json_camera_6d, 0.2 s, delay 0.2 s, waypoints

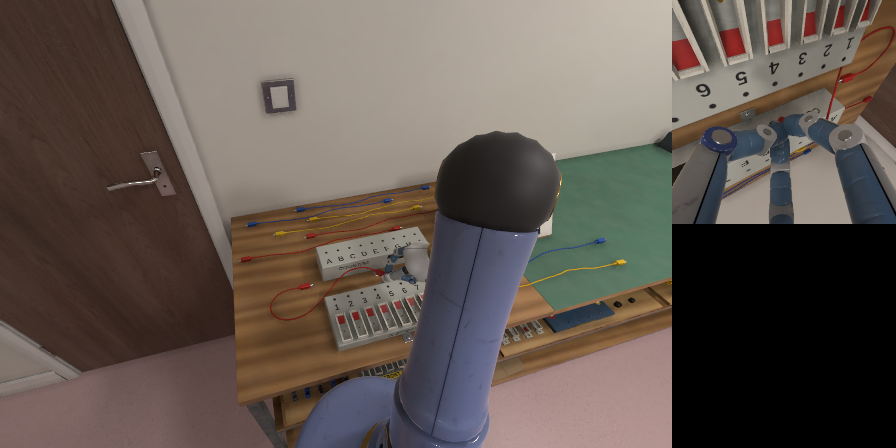R 132 122 747, -54 38 75, -76 -61 -23, 1, tips 0 -4 142, 10 1 145, -10 2 145. Base. Head -15 44. Camera 1509, 0 -72 -69
{"arm": {"position": [0.132, 0.122, 0.747], "rotation": [-0.370, 0.694, -0.617, -0.757, -0.610, -0.233], "gripper": 0.001, "thumb": [0.000, -0.004, 0.142], "index": [0.010, 0.001, 0.145], "middle": [-0.010, 0.002, 0.145]}, "base": [0.000, 0.000, 0.000], "head": [-0.264, 0.766]}

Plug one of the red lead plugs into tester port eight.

{"arm": {"position": [0.042, 0.150, 0.718], "rotation": [-0.695, 0.464, -0.549, -0.650, -0.733, 0.203], "gripper": 0.016, "thumb": [0.000, 0.008, 0.133], "index": [-0.017, -0.010, 0.124], "middle": [0.018, -0.010, 0.123]}, "base": [0.000, 0.000, 0.000], "head": [-0.264, 0.766]}
